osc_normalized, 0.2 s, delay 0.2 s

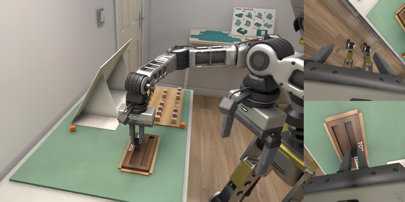R 537 -160 72, 0 0 -100, 87 -50 0, 17. L 381 135 238, 0 0 -100, 0 -100 0, 110. Base. Camera 703 431 570, -30 -82 -49, -95 32 3

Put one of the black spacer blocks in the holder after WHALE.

[0.000, 0.000, -0.055, 0.000, 0.000, 0.000, 1.00, 0.000, 0.000, 0.000, 0.000, 0.000, 0.000, -1.00, 0.000, 0.000, 0.000]
